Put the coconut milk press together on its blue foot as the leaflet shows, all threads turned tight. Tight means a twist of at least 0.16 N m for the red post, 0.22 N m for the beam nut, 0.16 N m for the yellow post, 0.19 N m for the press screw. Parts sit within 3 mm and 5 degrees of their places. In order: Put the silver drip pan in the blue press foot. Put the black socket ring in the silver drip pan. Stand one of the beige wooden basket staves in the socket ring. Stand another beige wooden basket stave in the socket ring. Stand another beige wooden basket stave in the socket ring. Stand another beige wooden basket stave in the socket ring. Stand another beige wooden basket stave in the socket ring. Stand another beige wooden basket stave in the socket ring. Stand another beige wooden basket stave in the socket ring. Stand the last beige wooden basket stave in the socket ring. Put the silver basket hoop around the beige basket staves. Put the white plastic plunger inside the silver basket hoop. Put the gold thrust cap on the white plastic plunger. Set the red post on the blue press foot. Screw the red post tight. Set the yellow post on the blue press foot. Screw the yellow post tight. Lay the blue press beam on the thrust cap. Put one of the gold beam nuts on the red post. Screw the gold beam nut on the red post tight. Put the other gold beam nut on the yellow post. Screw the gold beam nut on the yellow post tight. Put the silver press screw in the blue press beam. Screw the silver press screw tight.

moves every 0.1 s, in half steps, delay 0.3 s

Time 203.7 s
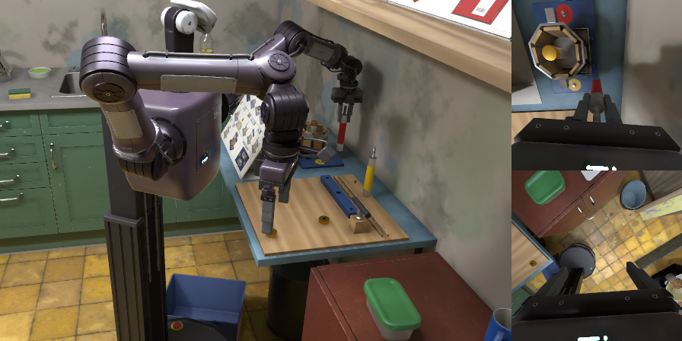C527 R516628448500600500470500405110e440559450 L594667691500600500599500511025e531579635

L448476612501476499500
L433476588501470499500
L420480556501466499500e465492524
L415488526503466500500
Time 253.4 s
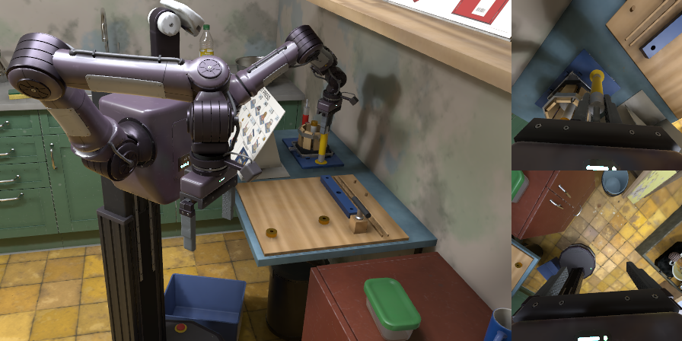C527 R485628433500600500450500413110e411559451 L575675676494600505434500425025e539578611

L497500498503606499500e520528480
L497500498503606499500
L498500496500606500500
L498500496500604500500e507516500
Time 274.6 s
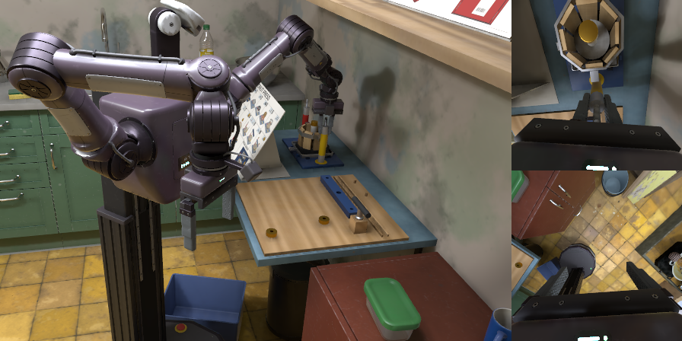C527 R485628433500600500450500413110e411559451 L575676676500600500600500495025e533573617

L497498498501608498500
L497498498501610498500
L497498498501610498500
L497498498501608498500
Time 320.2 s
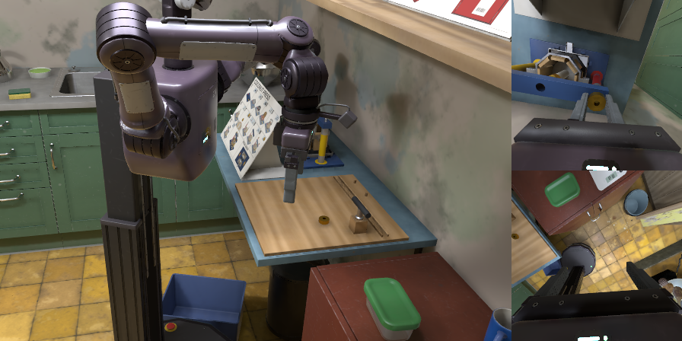C527 R524614454500600500479500402110e448545449 L562662729500600500471500596031e510595666

L495500497499500498514
hold
L496500495500498500500
hold
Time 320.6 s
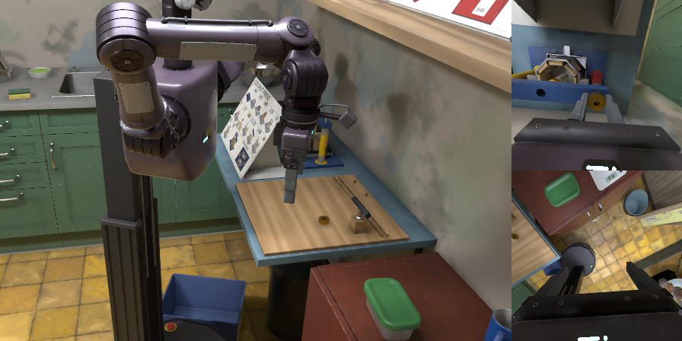C527 R524614454500600500479500402110e448545449 L562662729500600500476500597031e510595666

hold
hold
L497498497500492500500
L497496497500450500500
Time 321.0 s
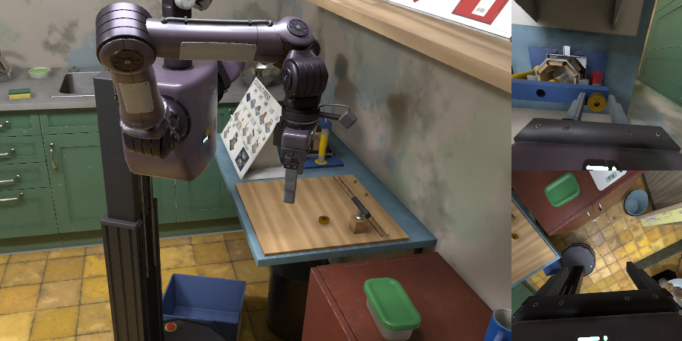C527 R524614454500600500479500402110e448545449 L562663729500600500476500597045e510595666

L497496497500406500500
L497496497500390500500
L497496497500386500500
L497496497500386500500
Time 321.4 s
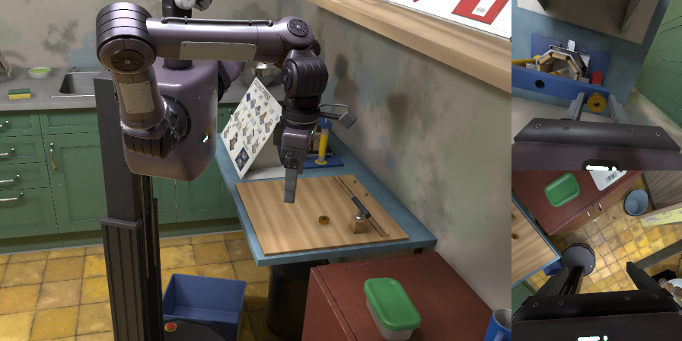C527 R525614454500600500479500402110e448545449 L562663729500600500451500587045e511594666

L497496497500386500500
L496496498500386500500
L496496498500386500500
L497496497500386500500
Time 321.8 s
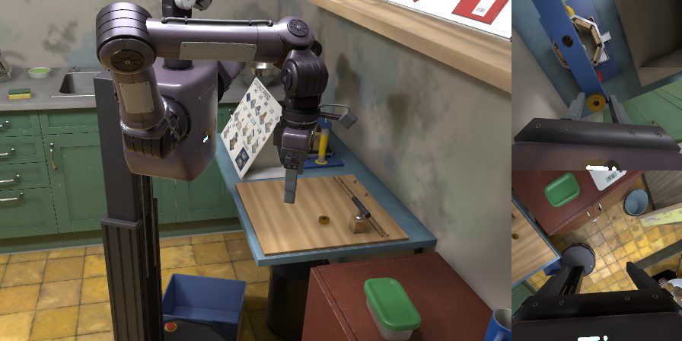C527 R525614454500600500479500402110e448545449 L562662728500600500402500517045e513587663

L499496498500388500500
L499496498500386500500
L499496498502386499500
L496498498501386502500
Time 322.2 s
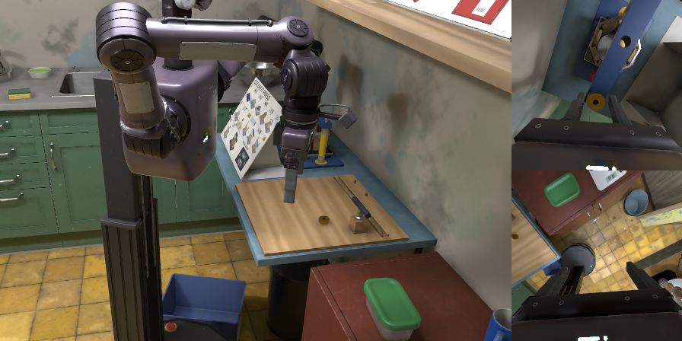C527 R524614454500600500479500402110e448545449 L562662729500600499424499435045e513580660

L496498498500386500500
L496498498500388500500
L496498498500386500500
L496498498501386502500
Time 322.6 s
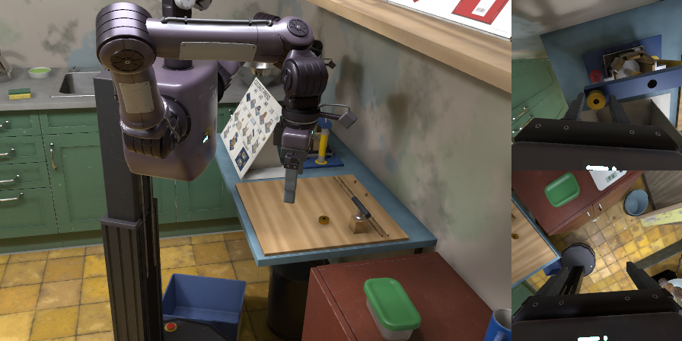C527 R525614454500600500479500402110e448545449 L562662728500600499503499400045e512577659

L497496497501386502500
L499496498500386500500e503506500
L497498500500386500500
L494498500498386501500e504504499
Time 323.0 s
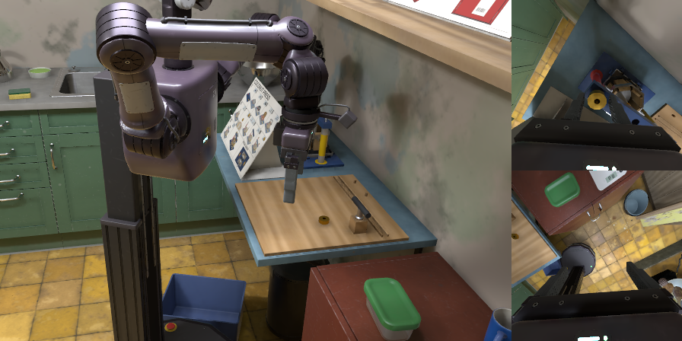C527 R524614454500600500479500402110e448545449 L562662728500600500579499439045e511577660

L496496498500386500500
L495496497500380500500
L499496496500384500500e503506500
L497498497498386501500
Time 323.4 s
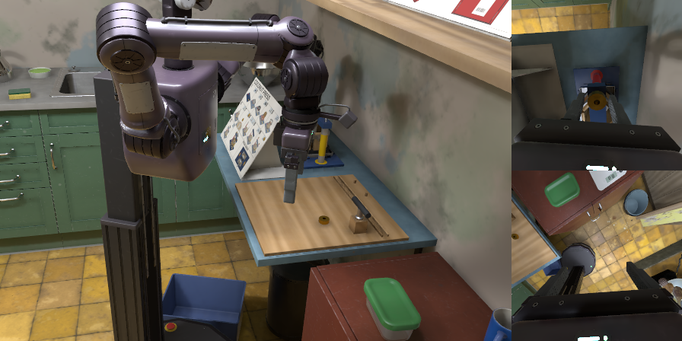C527 R525614454500600500479500402110e448545449 L562662729500600499598500520045e511577660

L496498498498394501500e504504499
L496498498500434500500
hold
hold
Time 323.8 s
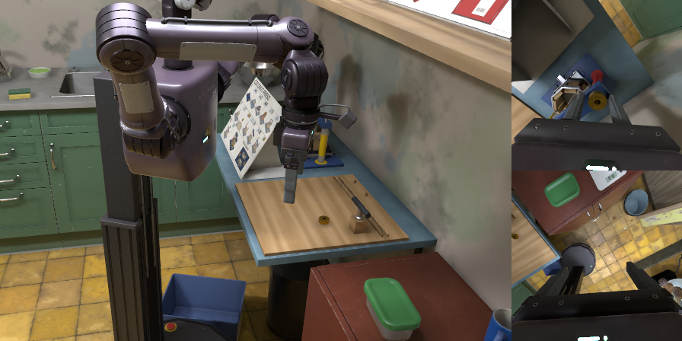C527 R525614454500600500479500402110e448545449 L563662729500600499545500589045e511578660

L497498497500500500500
hold
L496498498500500500476
hold
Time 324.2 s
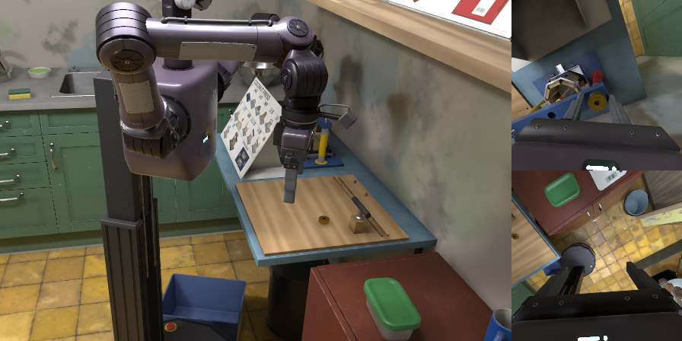C527 R524614454500600500479500402110e448545448 L562662729500600500528500596045e511577660

hold
hold
hold
hold
hold
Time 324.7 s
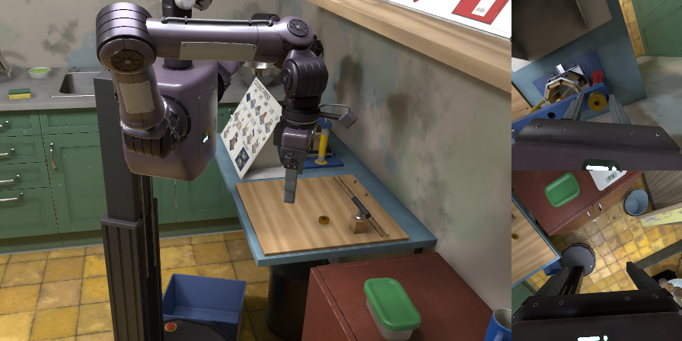C527 R525614454500600500479500402110e448545449 L562662729500600499527501596044e511577660

hold
L497496497500508500500
L497496497500546500500
L497498497500588500500
L497498497500606500500
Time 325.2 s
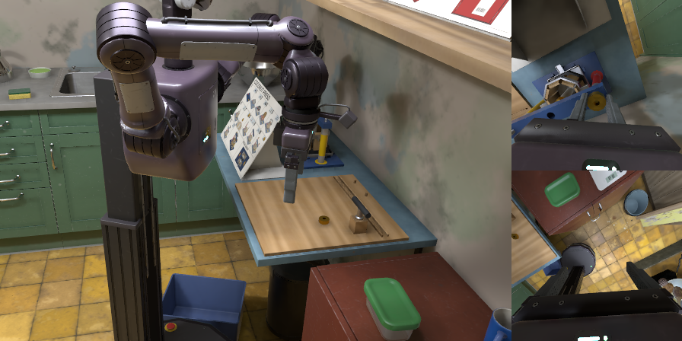C527 R525614454500600500479500402110e448545449 L562662729500600500527500596033e511577660

L497498497502608499500
L496498495502610499500
L496498495500610500500
L496498495500608500500
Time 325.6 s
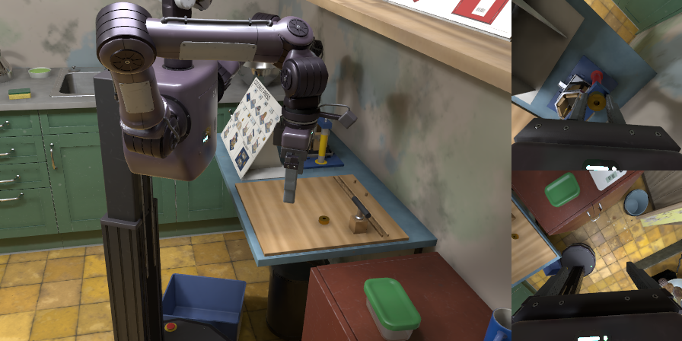C527 R524614454500600500479500402110e448545448 L562662729500600500574500567033e512577660

L496498495500608500500
L496498495500608500500
L496498495500608500500
L496498495500610500500
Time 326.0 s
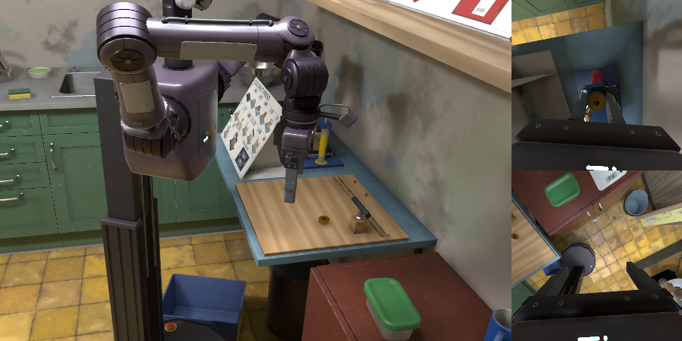C527 R525614454500600500479500402110e448545448 L563662729500600500599500489033e513578659

L496498495500610500500
L496498495500608500500
L495498497500608500500
L495498497500608500500
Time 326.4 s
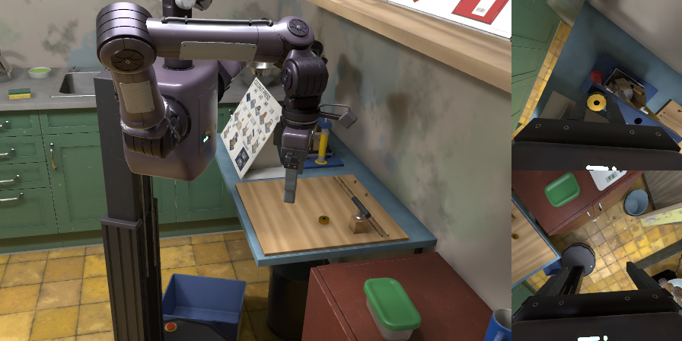C527 R525614454500600500479500402110e448545448 L563662729500600500557500418033e513584661

L495498497500608500500e494520508
L495498497500608500500e500504500
L495498497502608499500e502500499
L495498497502608499500e501506502
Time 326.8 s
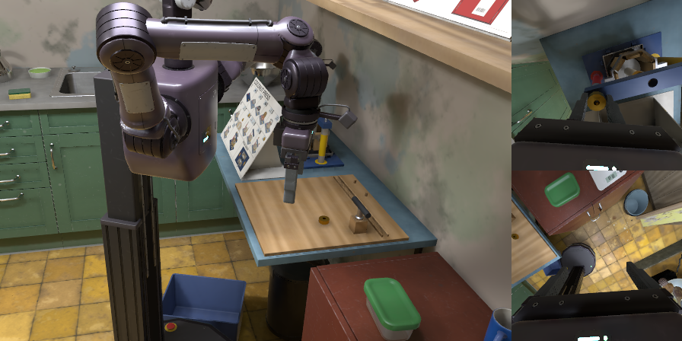C527 R525614454500600500479500402110e448545448 L563662729500600500477500403033e512591665

L495498497500608500500e498504501
L496498498500608500500e500502500
L496498498502610499500e502500499
L496498498502610499500e504502499
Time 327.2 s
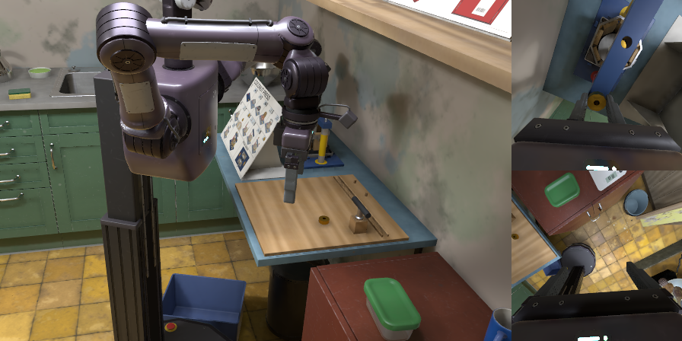C527 R525614454500600500479500402110e448545449 L563662728500600500412500452033e512592665

L497498497500610500500e500504500
L497498497500608500500e500504500
L496498498502610499500
L497498497502610499500
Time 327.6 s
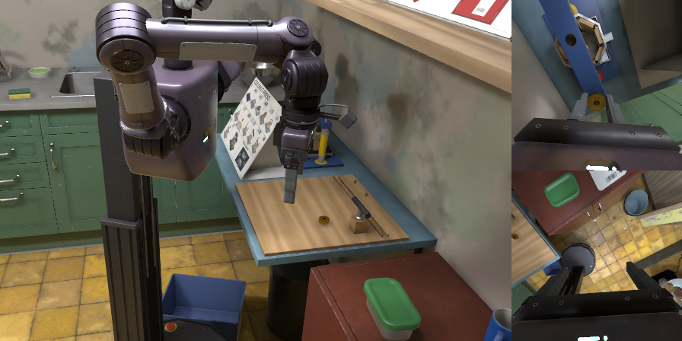C527 R525614454500600500479500402110e448545449 L562662728500600500406500534033e511592665

L497498497500602500500
L497496497500562500500
L497496497500520500500
hold
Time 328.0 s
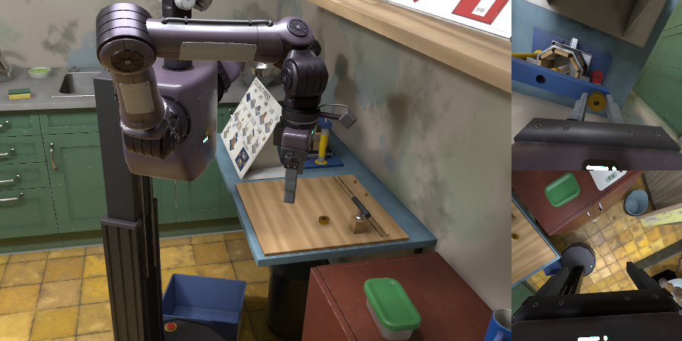C527 R525614454500600500479500402110e448545449 L562662729500600500462500593033e510595666

hold
L496496495500500497512
hold
L497496497500500500500
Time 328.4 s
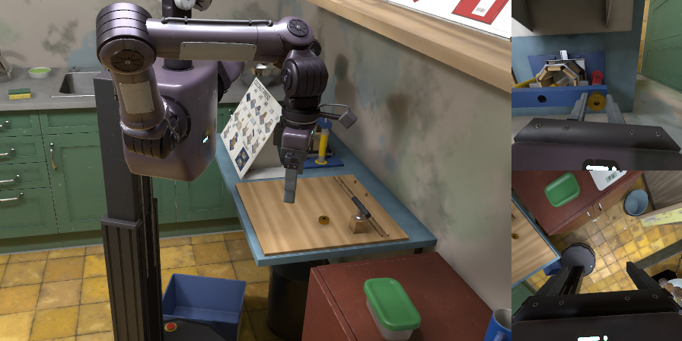C527 R524614454500600500479500402110e448545449 L562662729500600500489500599033e510596667

hold
hold
hold
L495498497500492500500
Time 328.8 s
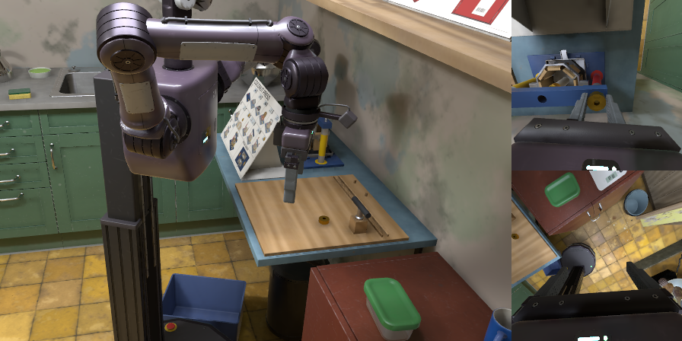C527 R525614454500600500479500402110e448545449 L562662729500600500489500599033e510596667

L495500497500452500500
L497498497500408500500
L497496497500390500500
L496496495500388500500
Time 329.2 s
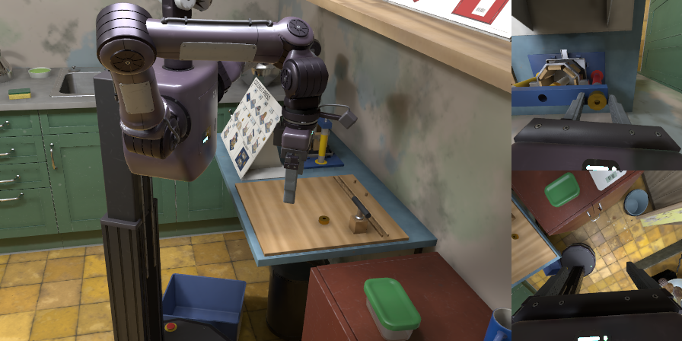C527 R525614454500600500479500402110e448545449 L562662729500600500487500599045e510596667

L496498495500388500500
L497498497500388500500
L496498498500388500500
L496498498500388500500
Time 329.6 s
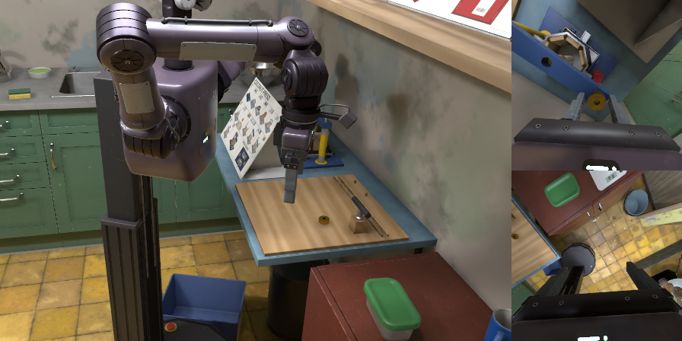C527 R525614454500600500479500402110e448545449 L562662729500600500421500561045e512590664

L497496497500388500500
L497496497500388500500
L496498498500388500500
L496498498500388500500
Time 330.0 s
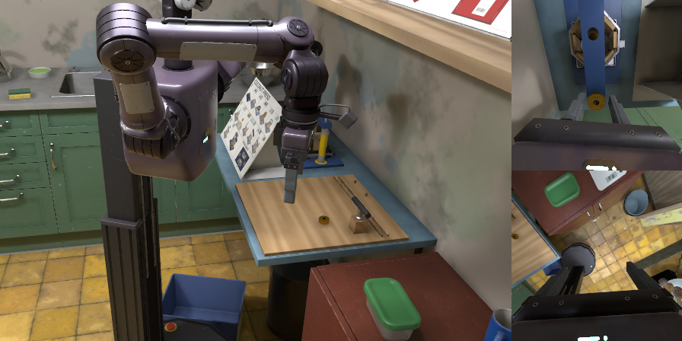C527 R525614454500600500479500402110e448545449 L562663729500600500402500479045e513583661

L499496498500388500500
L499496498500388500500
L496498498501388502500
L496498498501388502500
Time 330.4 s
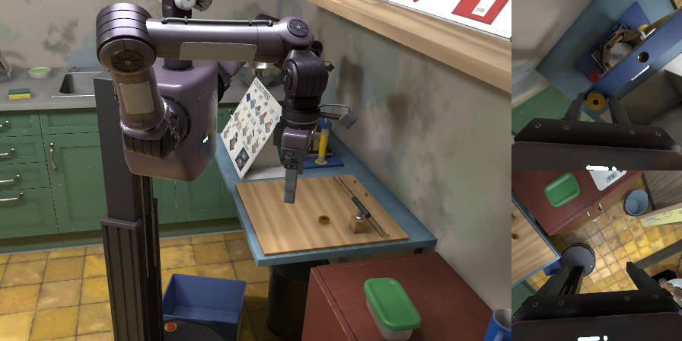C527 R525614454500600500479500402110e448545449 L562663729500600499453500411045e512578660

L497498497500388500500
L496498498500388500500
L497496500500388500500
L497496500500388500500e504502499
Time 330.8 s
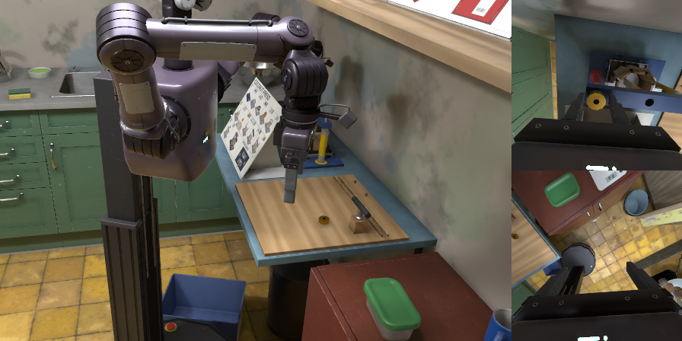C527 R525614454500600500479500402110e448545449 L562662728500600500538500407045e512577660

L496498498501388502500
L495498497501382502500
L497496497500384500500e503504500
L497496497500396500500
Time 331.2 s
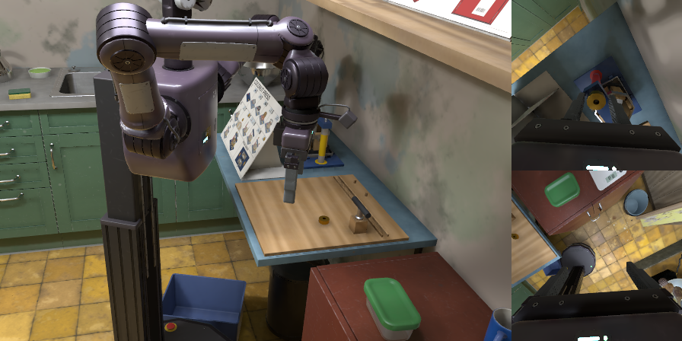C527 R525614454500600500479500402110e448545449 L563662729501600499594499467045e511577660

L496498498500436500500
hold
hold
L497496497500500500500
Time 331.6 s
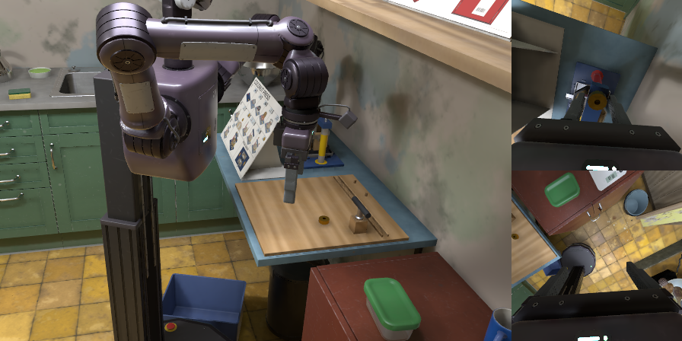C527 R525614454500600500479500402110e448545449 L562662729500600500586500551045e511577660

hold
L497498497500500500476
hold
hold
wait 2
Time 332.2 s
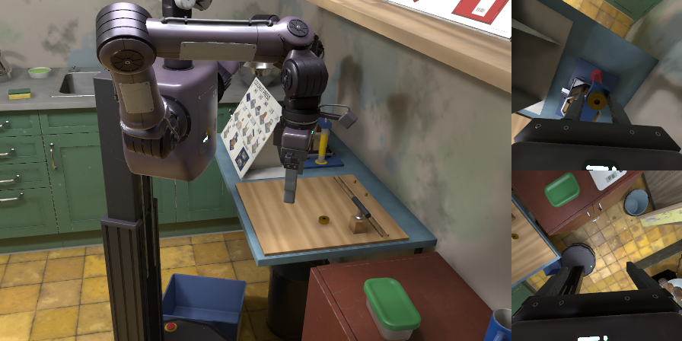C527 R525614454500600500479500402110e448545449 L563662729500600500581500559045e511578660

hold
L495496497502508499500
L496496498502548499500
L496496498500592500500
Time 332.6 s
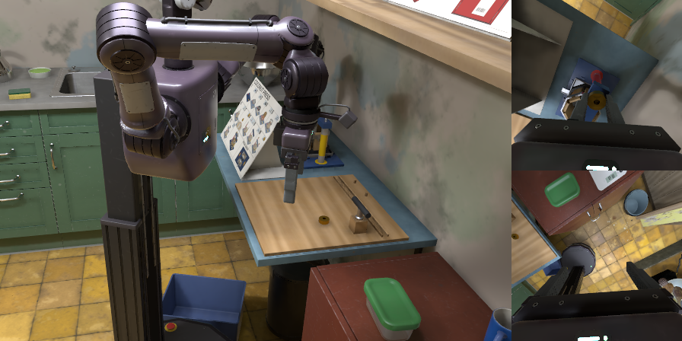C527 R525614454500600500479500402110e448545449 L563663729500600500581500559031e511578660

L496496498500610500500
L497496497502614499500
L497496497502614499500
L497496497500612500500
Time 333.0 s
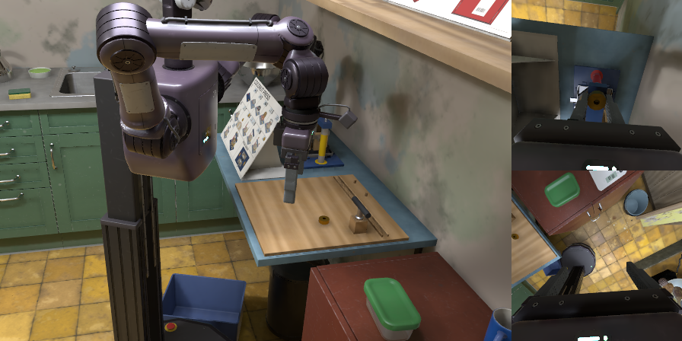C527 R525614454500600500479500402110e448545449 L563663729500600500599500516031e511577660

L497496497500612500500
L497496497502612499500
L497496497502612499500e505530509
L497496497500612500500
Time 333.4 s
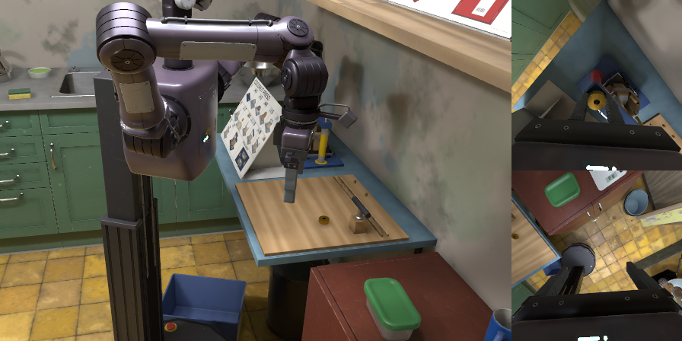C527 R525614454500600500479500402110e448545449 L562663729500600500575500434031e513578659

L497496497500612500500
L497496497502614499500
L499496496500612497500
L498496494500612500500
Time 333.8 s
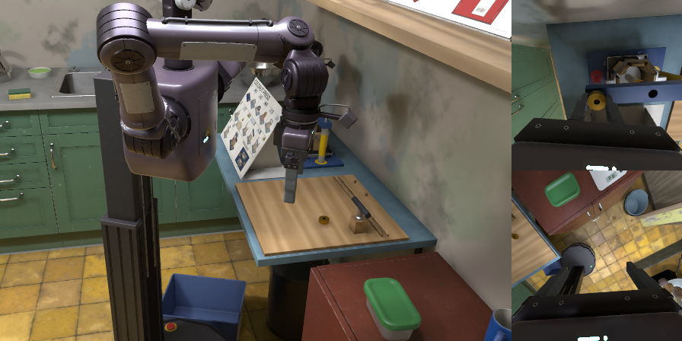C527 R525614454500600500479500402110e448545449 L562663729500600500498500400031e513583661

L498496494500612500500e493526511
L496496495499612498500e495512507
L496496495499614498500e497504503
L496496495500614500500e500502500
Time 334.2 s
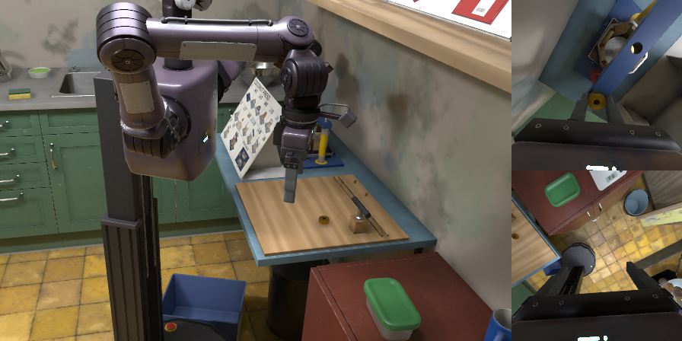C527 R525614454500600500479500402110e448545449 L562663729500600500422500437031e512591664

L495496494500612500500e500502500
L495496494499612498500e501502502
L495496494500614500500e500502500
L495496494500614500500e498512504
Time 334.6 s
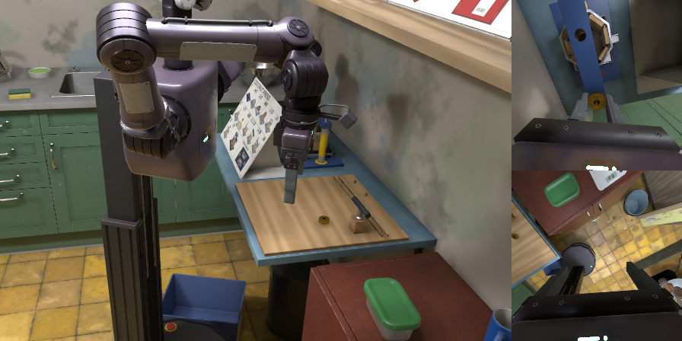C527 R525614454500600500479500402110e448545449 L563663729500600500402500519031e512592665

L495496494499612498500
L496496495500604500500
L496496495500564500500
L493496495499522498500
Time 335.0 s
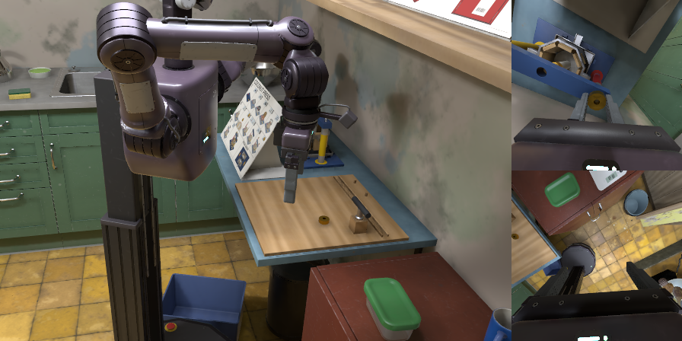C527 R525614454500600500479500402110e448545448 L563663729500600500452500588031e511593665

hold
L496496495500500500500
hold
L496496495500500500514
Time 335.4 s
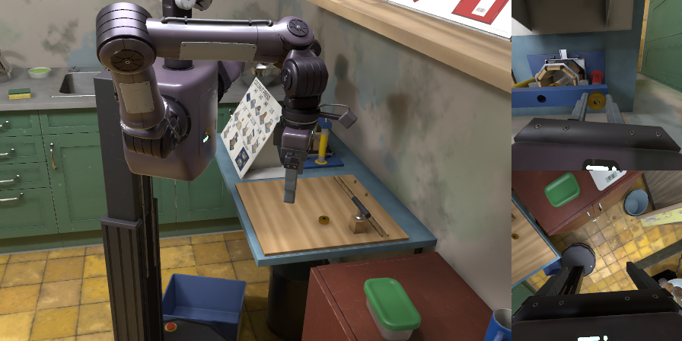C527 R525614454500600500479500402110e448545448 L563663729500600500489500599031e510596667

hold
hold
hold
L495498497499492498500
L495498497499452498500
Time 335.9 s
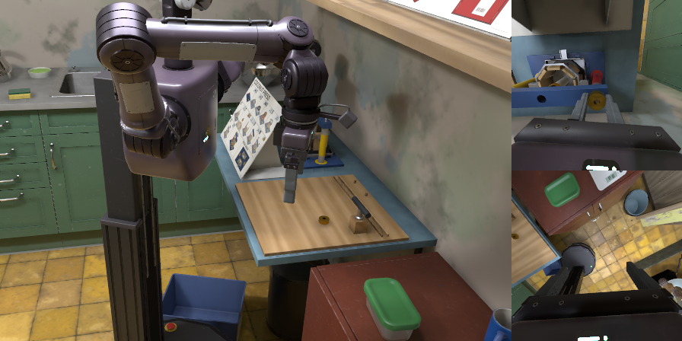C527 R525614454500600500479500402110e448545449 L563663729500600500490500599036e510596667

L496498498500408500500
L497498497500390500500
L496498495500388500500
L496496495500388500500
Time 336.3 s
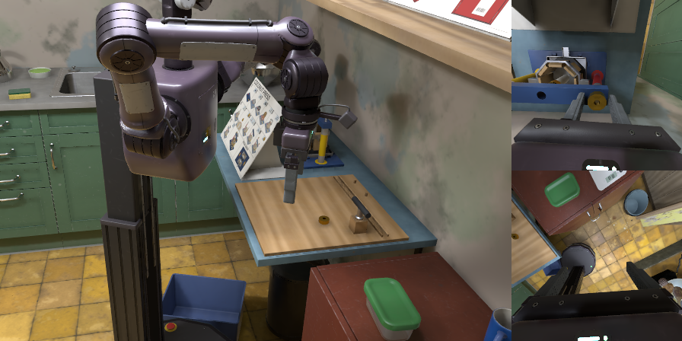C527 R525614454500600500479500402110e448545449 L562663729501600499474501596045e510595666

L497496497500388500500
L496496498500386500500
L496498498500386500500
L497498497500388500500
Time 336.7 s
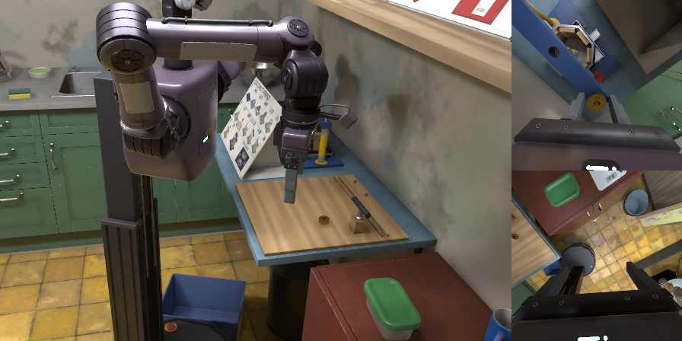C527 R525614454500600500479500402110e448545449 L562663728501600500410501543045e513588663

L497496497500388500500
L496496498500388500500
L497498500500390500500
L499498498500390500500
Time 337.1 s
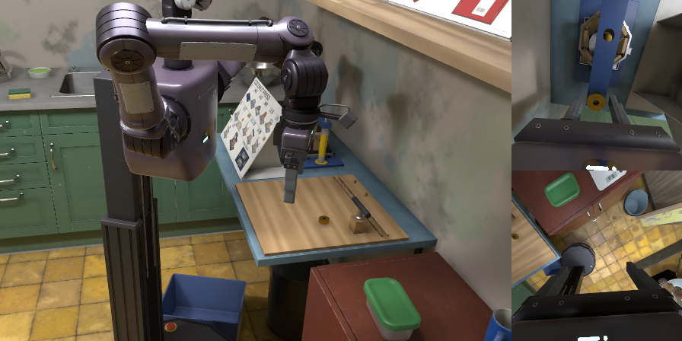C527 R524614454500600500479500402110e448545449 L562663728500600500409500458045e513581660

L497498497500388500500
L496496498500388500500
L496496498500388500500
L496498498500388500500
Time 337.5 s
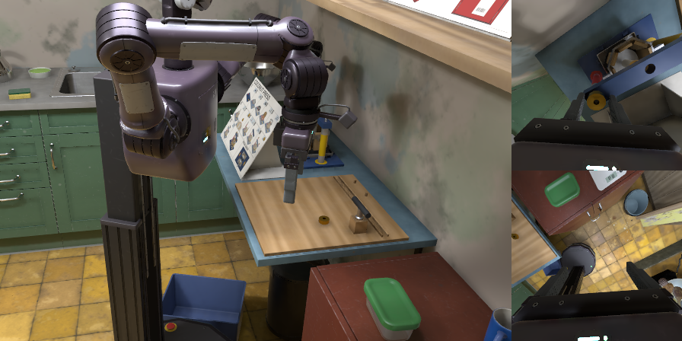C527 R525614454500600500479500402110e448545449 L563663729500600500473500404045e512578660

L496498498500388500500
L497496497500388500500
L497496497501388502500e506504498
L497498500501388502500
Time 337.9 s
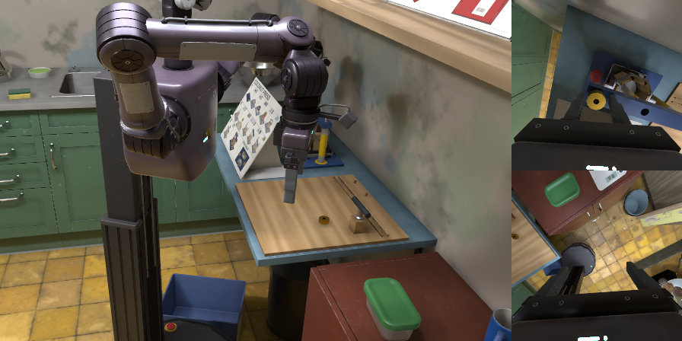C527 R525614454500600500479500402110e448545449 L562663728501600499557499418045e511577660

L496498498500388500500e504504499
L496498498499388498500
L496496498500394500500e504502499
L496496498500436500500
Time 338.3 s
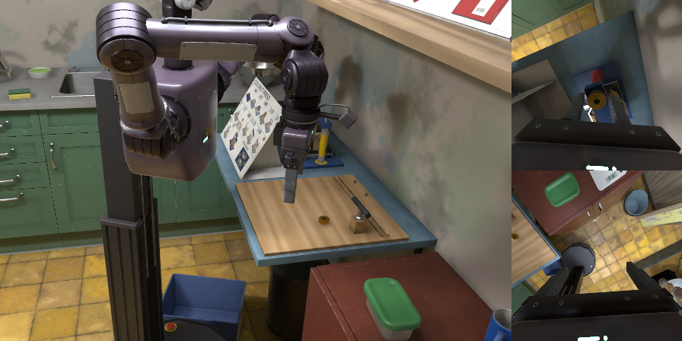C527 R525614454500600500479500402110e448545449 L563663728500600500600500491045e511578660

L497498497500480500500
L497498497500496500500
hold
L496496498500500500476
